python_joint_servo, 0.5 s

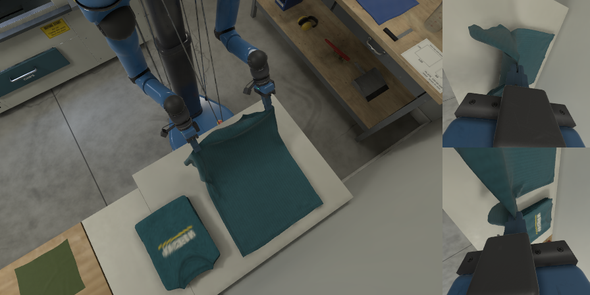R joints -9 -18 138 -6 -85 -82, 425 -184 252, 59 -1 -81, 81 -1 59, 3. L joints -6 -17 138 -3 -85 95, 428 189 253, 59 -1 -81, 81 -1 59, 2. Torso joints 818. Base. Camera 742 -258 1243, -25 16 -95, 53 85 0
right.servo_j([-0.155, -0.308, 2.403, -0.099, -1.479, -1.426])
right.gripper.move(0.003)
left.servo_j([-0.113, -0.302, 2.403, -0.060, -1.477, 1.653])
left.gripper.move(0.002)
torso.move(0.818)
base.move(0.000, 0.000, 0.000)

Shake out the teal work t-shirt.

right.servo_j([-0.154, -0.304, 2.402, -0.098, -1.484, -1.427])
right.gripper.move(0.000)
left.servo_j([-0.112, -0.301, 2.403, -0.060, -1.478, 1.653])
left.gripper.move(0.000)
